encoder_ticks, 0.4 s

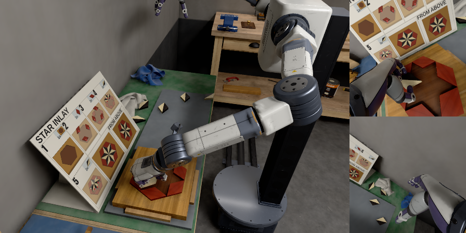R joints 112 9 -80 92 -105 98 -99, 516 70 443, 0 0 -100, 100 0 0, 96, tips 15 -12 123, 21 106 124, 4 106 125, -13 107 122, -28 104 102. L joints 32 84 -59 73 123 -37 -29, 468 588 56, -8 -22 -97, -100 1 8, 24, tips 17 -20 107, 17 -73 108, 6 -45 63, -10 -43 56, -22 -42 51. Torso joints 789. Camera 305 1139 711, 13 -80 -58, -98 -19 4
3318,2145,1143,3100,853,3169,927,96,15,-12,123,21,106,124,4,106,125,-13,107,122,-28,104,102,2407,3001,1381,2877,3451,1632,1713,24,17,-20,107,17,-73,108,6,-45,63,-10,-43,56,-22,-42,51,789

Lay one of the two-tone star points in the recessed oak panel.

3318,2145,1143,3101,853,3169,927,96,15,-12,123,21,106,124,4,106,125,-13,107,122,-28,104,102,2397,2997,1382,2871,3468,1639,1696,9,17,-30,103,18,-62,104,6,-45,63,-11,-43,56,-22,-42,51,789
